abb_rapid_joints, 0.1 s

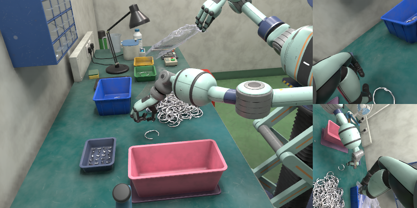R joints 142 62 -95 122 -80 79 -172, 436 -231 406, 33 -30 -89, 68 74 1, 0, tips 17 38 125, 20 51 126, 4 47 126, -13 47 122. L joints 86 -2 -91 52 55 -66 61, 712 -65 76, 1 0 -100, -100 1 -1, 10, tips 17 -29 107, 17 -65 108, 6 -43 74, -10 -40 66. Torso joints 279. Camera 712 765 629, -6 -87 -49, -100 9 -4
T_ROB_R: MoveAbsJ [141.7,61.8,-95.4,122.4,-80.4,78.8,-171.9], vmax, fine, tool0;
T_ROB_R: g_MoveTo 0.0;
T_ROB_R: Set_thumb [16.8,37.8,124.7];
T_ROB_R: Set_index [20.1,50.6,125.5];
T_ROB_R: Set_middle [4.2,47.5,126.0];
T_ROB_R: Set_ring [-12.6,47.1,121.5];
T_ROB_L: MoveAbsJ [86.3,-1.9,-90.9,51.9,54.8,-65.9,61.2], vmax, fine, tool0;
T_ROB_L: g_MoveTo 9.9;
T_ROB_L: Set_thumb [17.4,-29.2,106.7];
T_ROB_L: Set_index [17.5,-64.9,107.6];
T_ROB_L: Set_middle [6.2,-43.4,74.4];
T_ROB_L: Set_ring [-10.2,-40.4,66.0];
Set_torso [278.7];

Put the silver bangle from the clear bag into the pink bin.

T_ROB_R: MoveAbsJ [141.7,61.8,-95.4,122.4,-80.5,78.9,-171.9], vmax, fine, tool0;
T_ROB_R: g_MoveTo 0.2;
T_ROB_R: Set_thumb [16.5,57.9,116.7];
T_ROB_R: Set_index [19.6,39.1,120.8];
T_ROB_R: Set_middle [4.5,41.6,122.3];
T_ROB_R: Set_ring [-12.6,47.0,121.5];
T_ROB_L: MoveAbsJ [84.0,-2.7,-91.5,50.6,52.9,-64.0,61.9], vmax, fine, tool0;
T_ROB_L: g_MoveTo 10.1;
T_ROB_L: Set_thumb [18.1,-28.7,106.0];
T_ROB_L: Set_index [17.7,-64.9,107.2];
T_ROB_L: Set_ring [-9.5,-40.4,66.1];
